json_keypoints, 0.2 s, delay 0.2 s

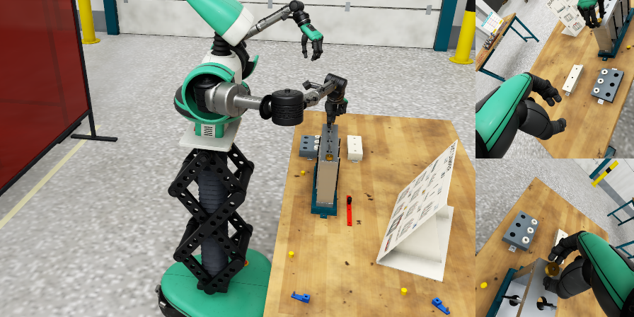R 421 54 222, 0 0 -100, 12 99 0, 29, tips 15 25 124, 24 69 125, 6 69 126, -10 40 66, -21 39 59. L 316 428 357, -1 -1 -100, -81 58 0, 29, tips 15 -25 125, 24 -68 125, 7 -69 125, -10 -40 66, -22 -39 60. Base. Camera 374 -1695 1012, -15 86 -49, 98 18 0
{"right": {"points": [420.8, 53.9, 341.5, 417.7, 29.3, 221.6, 423.6, 77.9, 221.5], "thumb": [15.0, 25.0, 124.2], "index": [23.8, 68.5, 125.1], "middle": [6.1, 69.4, 125.6], "ring": [-9.9, 39.9, 66.0], "little": [-21.4, 39.3, 59.4]}, "left": {"points": [317.2, 428.5, 476.7, 296.5, 442.0, 356.7, 336.3, 413.5, 356.6], "thumb": [14.7, -24.9, 124.5], "index": [24.0, -68.5, 125.5], "middle": [6.7, -69.3, 125.3], "ring": [-9.9, -39.8, 65.9], "little": [-21.6, -39.0, 59.7]}, "base": [0.0, 0.0, 0.000]}

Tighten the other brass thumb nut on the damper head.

{"right": {"points": [424.1, 51.9, 341.6, 438.0, 33.9, 221.3, 405.7, 71.1, 222.1], "thumb": [15.1, 25.0, 124.2], "middle": [6.1, 68.9, 125.9], "ring": [-9.9, 39.9, 65.9], "little": [-20.8, 39.4, 58.9]}, "left": {"points": [317.4, 428.9, 476.8, 296.6, 442.4, 356.8, 336.5, 413.8, 356.7], "thumb": [14.0, -24.3, 124.8], "index": [24.3, -69.0, 125.5], "middle": [6.7, -69.2, 125.2], "ring": [-9.9, -39.9, 66.1], "little": [-21.3, -39.0, 58.9]}}
